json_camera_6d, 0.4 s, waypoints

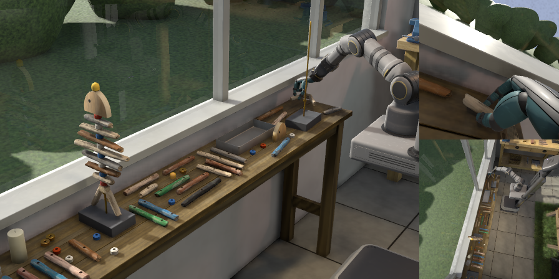R 391 -192 2568, -28 93 24, -55 -36 75, 5, tips 13 26 104, 14 50 105, 5 37 57. Base. Camera 957, 0 -91 -42
{"arm": {"position": [0.391, -0.192, 2.568], "rotation": [-0.783, -0.074, -0.617, -0.555, -0.364, 0.748], "gripper": 0.005, "thumb": [0.013, 0.026, 0.104], "index": [0.014, 0.050, 0.105], "middle": [0.005, 0.037, 0.057]}, "base": [0.000, 0.000, 0.000]}

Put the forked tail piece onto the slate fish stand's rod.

{"arm": {"position": [0.413, -0.241, 2.511], "rotation": [-0.679, 0.173, -0.713, -0.712, -0.393, 0.582], "gripper": 0.000, "thumb": [0.014, 0.037, 0.101], "index": [0.015, 0.040, 0.101], "middle": [0.005, 0.037, 0.054]}, "base": [0.000, 0.000, 0.000]}
